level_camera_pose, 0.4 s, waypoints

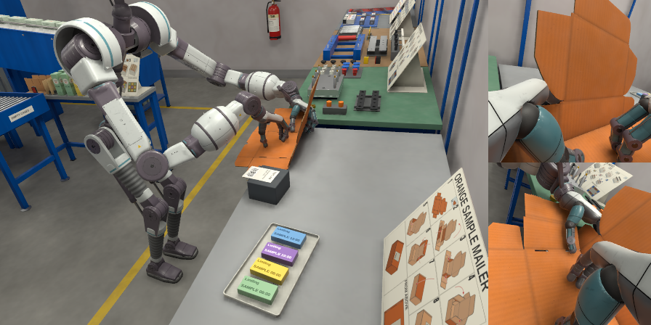R 54 742 1423, 3 100 1, 86 -3 51, 66, tips 22 16 153, 30 104 155, 6 100 154. L 182 735 1499, -32 63 -71, -81 21 55, 49, tips 24 -23 153, 30 -93 155, 6 -93 154. Base. Camera 1565, -5 51 86, 99 10 0
R513685606503600501586497551066t500500500i500500500m500500500 L545684625468563429419521555049t500500500i500500500m500500500 B500500500

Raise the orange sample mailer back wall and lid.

R514688605501600500586499551076t499496500i500500499m499510502 L543687625472562426417524551051t494502500i500500499
